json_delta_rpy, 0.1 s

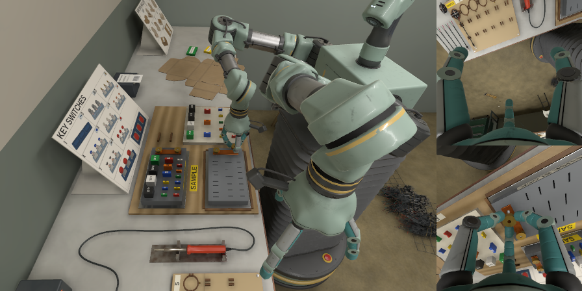R 389 -51 82, 0 0 -100, 92 39 0, 19, tips 0 -17 146, 15 9 146, -15 9 146. L 430 439 353, 0 0 -100, 0 -100 0, 142, tips 0 82 147, 71 -41 147, -71 -41 147. Base. Camera 617 605 754, -17 -69 -70, -98 21 4

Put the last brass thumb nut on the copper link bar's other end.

{"right": {"position": {"x": -0.7, "y": 0.0, "z": -2.1}, "grip": 0.03}}
